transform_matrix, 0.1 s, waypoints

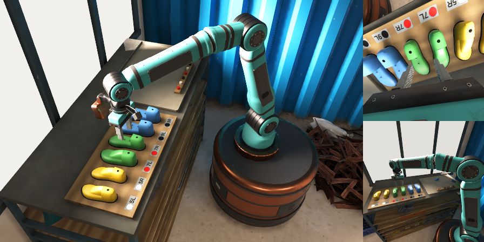R 559 557 123, 0 0 -100, 8 100 0, 52. Camera 61 1299 1025, 24 -68 -70, -94 -34 1
matrix: -0.997 0.076 -0.004 0.559 0.076 0.997 0.003 0.557 0.004 0.003 -1.000 0.123; gripper: 0.052

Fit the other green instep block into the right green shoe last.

matrix: -0.818 0.576 -0.001 0.558 0.576 0.818 0.001 0.398 0.002 0.000 -1.000 0.119
